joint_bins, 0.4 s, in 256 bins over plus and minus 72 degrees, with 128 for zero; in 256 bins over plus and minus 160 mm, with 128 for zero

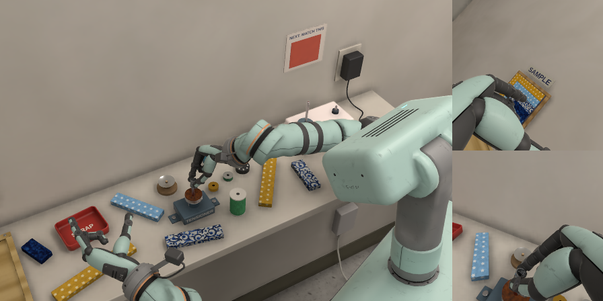R joints 62 46 -44 114 64 -92 127, 559 -72 103, 18 53 -83, 95 -32 0, 3, tips 12 26 105, 13 47 106, 5 36 59. L joints 21 15 -3 142 5 -66 124, 500 206 257, 82 -56 9, -54 -82 -19, 57, tips 13 8 104, 13 -86 105, 5 -37 63. Torso joints 224. Camera -55 514 974, 49 -55 -68, -75 -66 0

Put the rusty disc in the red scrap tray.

130 138 135 132 140 126 126 0 128 128 128 128 128 128 128 128 128 133 134 120 124 144 117 120 97 128 116 121 128 137 122 128 128 128 128
